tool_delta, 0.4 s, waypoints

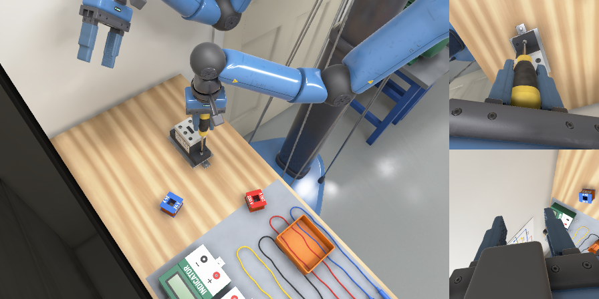R -222 532 545, -23 66 -71, 48 71 51, 56. L 12 727 531, 0 100 0, -99 0 -13, 30. Base. Camera 911, 8 85 53, 100 -9 0

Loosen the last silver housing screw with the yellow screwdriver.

R500500500 L501500504500500565470 B500500500
